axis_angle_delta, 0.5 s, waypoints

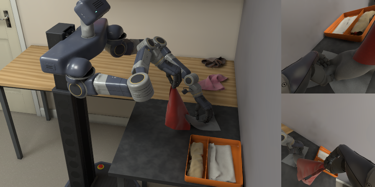R 451 42 323, 14 0 -99, 99 0 14, 0, tips 14 39 125, 21 50 126, 4 50 126, -13 47 121, -28 49 110. L 588 200 18, -5 -17 -98, -91 42 -3, 31, tips 15 -24 124, 21 -70 125, 4 -70 125, -12 -70 122, -28 -72 110. Base. Camera 689 -1295 1129, -25 81 -54, 96 29 -1

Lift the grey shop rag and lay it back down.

right position: -0.5 -0.9 0.5; thumb: 0.3 2.3 -0.9; index: -0.1 -1.3 -0.5; middle: 0.0 -0.5 -0.3; ring: 0.0 0.0 0.0; little: 0.0 0.0 0.0
left position: -0.1 0.0 -0.5; rotation: -0.95 -0.30 0.03 0.1; gripper: 3.0; thumb: -0.1 0.0 0.0; index: 0.0 0.0 0.0; middle: 0.0 0.0 0.0; ring: 0.0 0.0 0.0; little: 0.0 0.0 0.0
base: 0.0 0.0 0.0
